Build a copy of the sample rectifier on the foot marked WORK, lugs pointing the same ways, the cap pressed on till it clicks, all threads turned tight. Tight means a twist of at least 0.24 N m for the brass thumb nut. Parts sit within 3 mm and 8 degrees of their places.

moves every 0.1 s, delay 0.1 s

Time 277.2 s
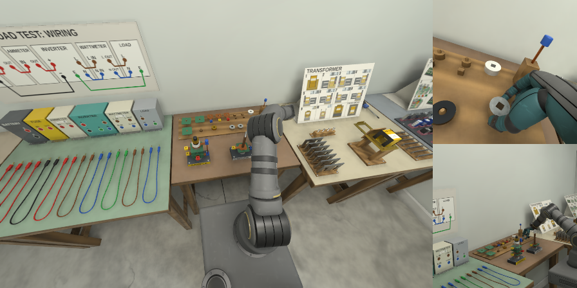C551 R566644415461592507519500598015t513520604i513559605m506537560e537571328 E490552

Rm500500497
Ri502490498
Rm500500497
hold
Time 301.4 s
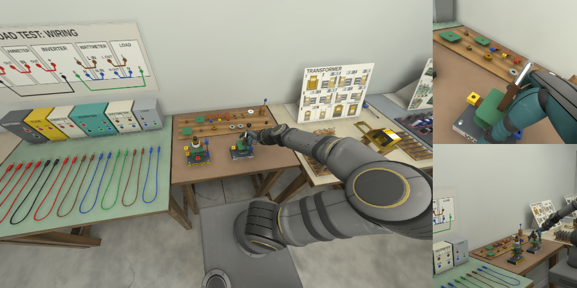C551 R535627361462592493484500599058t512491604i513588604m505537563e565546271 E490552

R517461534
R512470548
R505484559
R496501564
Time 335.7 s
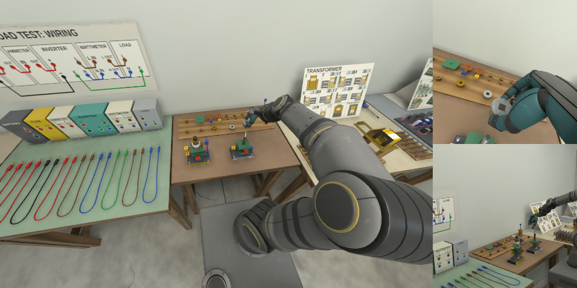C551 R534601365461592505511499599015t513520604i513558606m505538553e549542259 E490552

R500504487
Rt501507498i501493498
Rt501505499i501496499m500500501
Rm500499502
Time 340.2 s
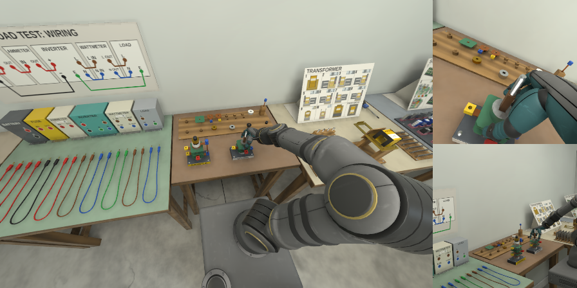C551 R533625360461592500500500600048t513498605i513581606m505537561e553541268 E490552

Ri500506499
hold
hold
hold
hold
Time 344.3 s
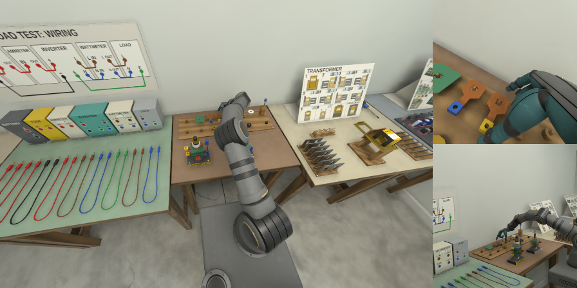C551 R506640423462592493484500599057t513492604i513587604m505537562e513577327 E490552

R499514501
R500507500
hold
hold
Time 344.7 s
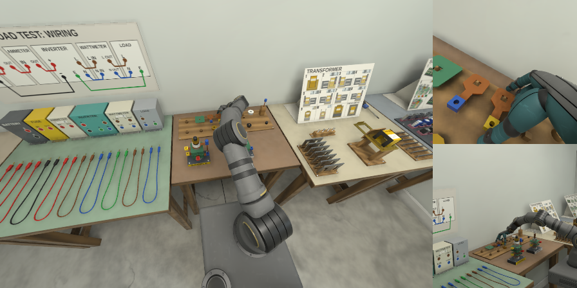C551 R505644423461592493483500599057t513492604i513587604m505537562e512579328 E490552

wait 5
R501499499
hold
hold
hold
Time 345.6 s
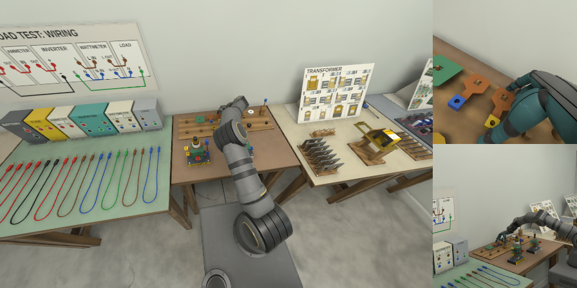C551 R505644423461592493483500599057t513492604i513587604m505537562e512579328 E490552

Rt500504501i500496501
Rt500508501i500493501
Ri500493501
Ri500495500
Rt500501500i500499500
Rt500506501i500494501m500500499
Rt500512502i500489502m500500497
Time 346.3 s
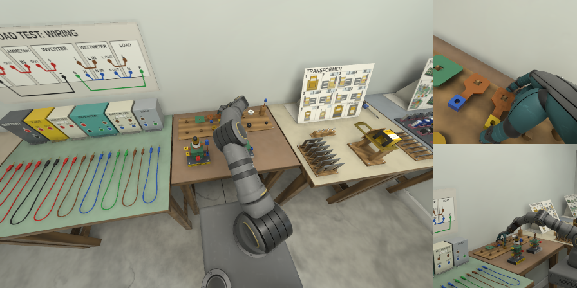C551 R505644423461592493483500599047t512498605i513580605m505537562e512579328 E490552

Rt501514501i501486501
Rt501514501i501486501m500500497
Rm500500497
Ri500487501
Rm500500497
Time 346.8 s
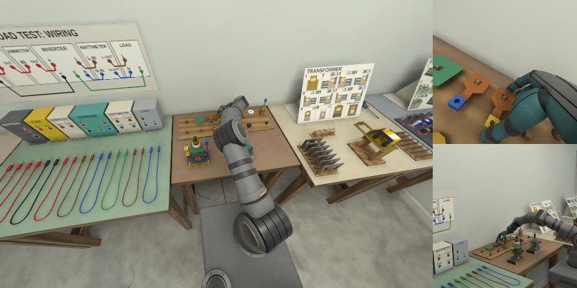C551 R505644423461592493483500599045t513500605i513579606m505537557e512579328 E490552

hold
hold
Rm500500498
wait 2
R500498500m500501498
R500497500
R500496500
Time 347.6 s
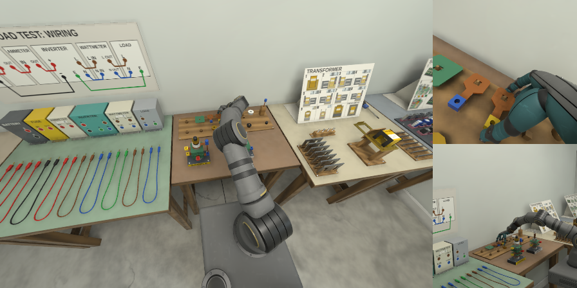C551 R505644423461592493483500599045t513500605i513579606m505537553e512579328 E490552

hold
hold
hold
hold
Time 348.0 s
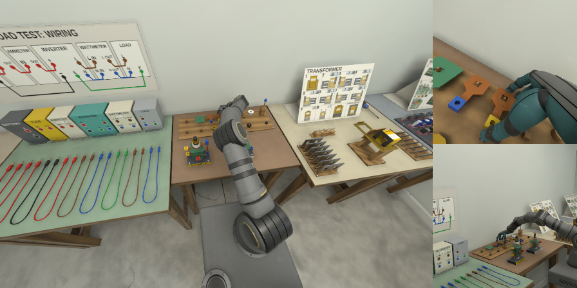C551 R505643423462592493483500599046t513500605i513579606m505538552e512578327 E490552

R501495500
R501490500
R503480500500502500500
R505470500500505500500
R509459498500511500500
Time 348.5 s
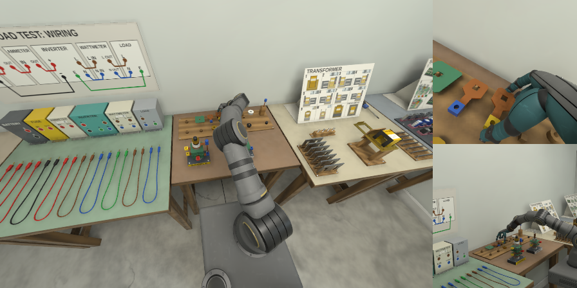C551 R506638423461592494485500599046t513500605i513579606m505538552e512576326 E490552

R513452495500516500500
R516450490500520500500t499513501e487472474
R518452486500523500500e485473470
R518456482500524500500e483475468
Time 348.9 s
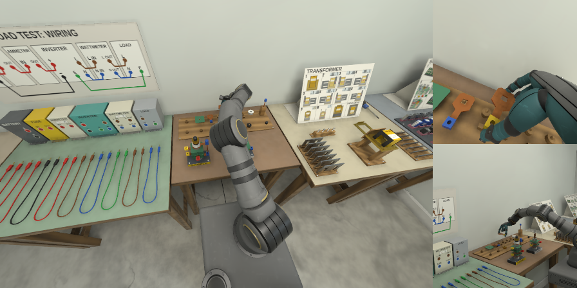C551 R510622420461592502506500600046t512500605i513579606m505538552e509567319 E490552

R518460479500524500500e483476466
R517464475500524500500e482479465
R516468472500525500500e481483463
R516472468500525500500e479487462
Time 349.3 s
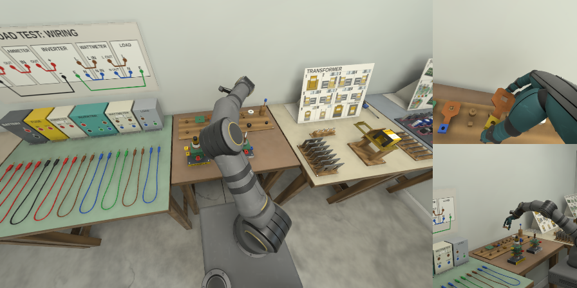C551 R516610413463592513533500594046t511500605i513579606m505538552e503560307 E490552

R515475466500525500500e477492462
R514478463500524500500e475498463
R513481461499524500500t502513501
R513484458499524499500
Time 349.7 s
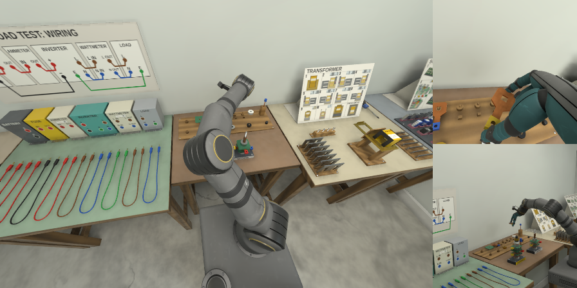C551 R521602402467592523558500582046t512500605i513579606m505538552e496558295 E490552

R512486456499524499500
R511489453500525499500
R510492451500525500500
R510496449500525500500
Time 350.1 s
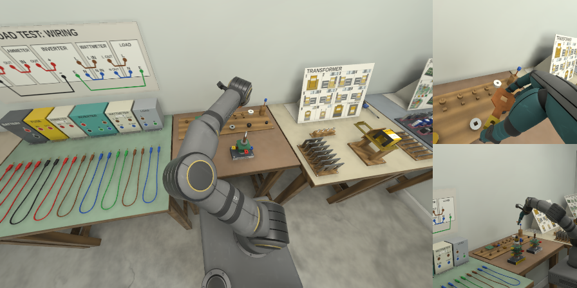C551 R525598387475592531578500562046t513499605i513579606m505538552e486563283 E490552

R509499448499524500500
R508504447499524499500
R507508448499524499500e476542473
R505512453499522499500
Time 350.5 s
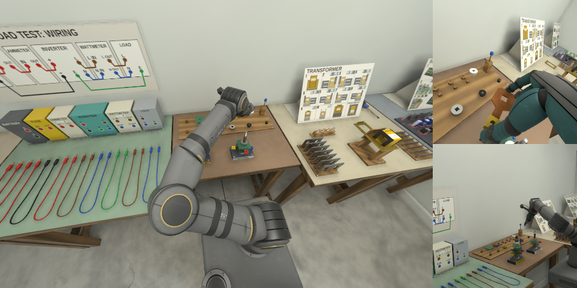C551 R528599370484592537592500539046t513499605i513579606m505538552e478574272 E490552

R504514461499520500500
R503515473499516500500
R502515483499513500500
hold
